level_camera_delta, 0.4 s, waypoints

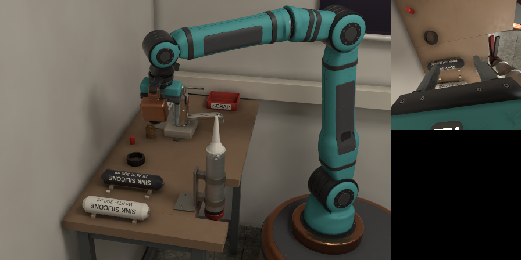R -98 685 1317, -2 99 11, 98 4 -17, 76. Camera 891, 0 48 88, 100 0 0

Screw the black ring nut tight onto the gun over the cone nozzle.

R433589564532418505500
